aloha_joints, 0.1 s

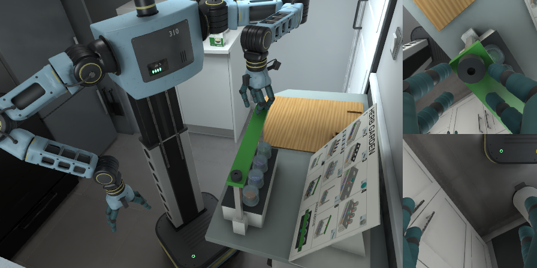R joints -10 83 -50 128 -141 52 149, 212 -320 -6, 0 0 -100, 0 100 0, 112, tips 19 -66 131, 19 66 131, -19 66 131, -19 -66 131. L joints 84 61 -85 136 -91 93 70, 333 174 253, 0 0 -100, 100 -9 0, 37, tips 18 26 131, 19 -27 131, -19 -27 131, -19 26 131. Torso joints 907. Base. Camera 874 -361 761, -68 39 -62, 58 80 -14
[1.471, 1.060, -1.475, 2.381, -1.596, 1.615, 1.227, 0.33, 0.018, 0.026, 0.131, 0.019, -0.027, 0.131, -0.019, -0.027, 0.131, -0.019, 0.026, 0.131, -0.176, 1.451, -0.873, 2.228, -2.469, 0.914, 2.600, 1.00, 0.019, -0.066, 0.131, 0.019, 0.066, 0.131, -0.019, 0.066, 0.131, -0.019, -0.066, 0.131, 0.907, 0.000, 0.000, 0.000]

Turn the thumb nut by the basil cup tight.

[1.474, 1.054, -1.483, 2.345, -1.607, 1.609, 1.843, 0.33, 0.018, 0.027, 0.131, 0.019, -0.027, 0.131, -0.019, -0.026, 0.131, -0.019, 0.026, 0.131, -0.177, 1.446, -0.875, 2.223, -2.472, 0.914, 2.598, 1.00, 0.019, -0.066, 0.131, 0.019, 0.066, 0.131, -0.019, 0.066, 0.131, -0.019, -0.066, 0.131, 0.908, 0.000, 0.000, 0.000]
